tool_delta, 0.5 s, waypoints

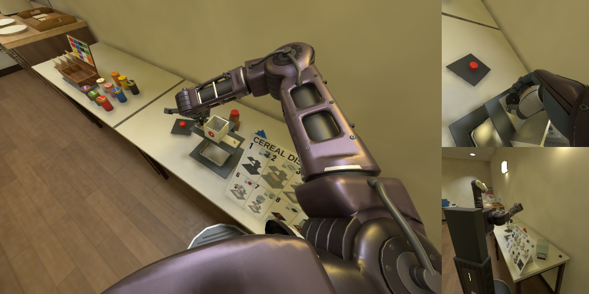R -89 455 437, 0 100 0, 17 0 99, 19, tips 10 23 104, 21 53 104, 5 57 105, -8 36 47, -18 35 43. Base. Camera 634, 0 83 56, 100 0 0

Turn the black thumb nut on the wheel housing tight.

R499501500500500521481t514530486i497487495m499486494r500499500l501499501 B500500500
